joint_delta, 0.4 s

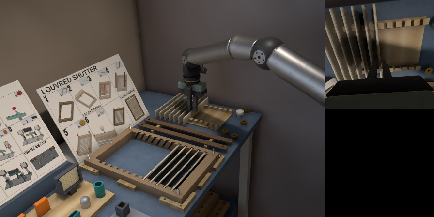R joints 18 64 -1 46 1 70 71, 713 -226 847, 0 0 -100, -100 0 0, 14. Torso joints 473. Base. Camera 118 818 1459, 52 -72 -45, -83 -55 -8

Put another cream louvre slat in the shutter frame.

R500503500502500495500500
